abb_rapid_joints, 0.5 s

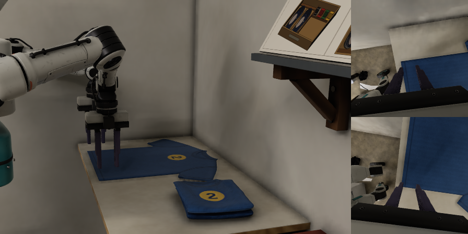R joints 105 -13 -122 69 -61 65 -6, 448 97 51, 0 0 -100, 98 -22 0, 42. L joints 97 55 -110 82 96 -77 103, 513 379 51, -1 0 -100, 98 -22 -1, 42. Torso joints 337. Base. Camera -38 -1137 489, 50 84 -21, 86 -51 2
T_ROB_R: MoveAbsJ [105.2,-12.5,-121.6,69.4,-61.5,64.5,-6.2], vmax, fine, tool0;
T_ROB_R: g_MoveTo 42.5;
T_ROB_L: MoveAbsJ [96.9,55.3,-109.9,81.9,96.2,-76.8,102.6], vmax, fine, tool0;
T_ROB_L: g_MoveTo 41.8;
Set_torso [337.1];
Set_base [0.0,0.0,0.0];

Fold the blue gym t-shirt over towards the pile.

T_ROB_R: MoveAbsJ [100.6,-12.3,-120.9,68.4,-66.4,64.1,-5.0], vmax, fine, tool0;
T_ROB_L: MoveAbsJ [93.9,54.5,-110.6,80.7,95.3,-73.4,102.5], vmax, fine, tool0;
